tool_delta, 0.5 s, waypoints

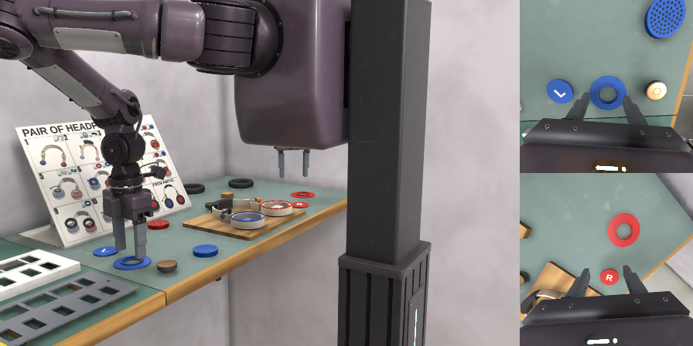R 97 288 1440, 0 100 -1, 98 1 18, 61. L -269 343 952, 0 100 0, 74 0 -67, 61. Base. Camera 375, 0 20 98, 100 1 0

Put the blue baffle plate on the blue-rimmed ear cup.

R500500500 L500504516 B500500500
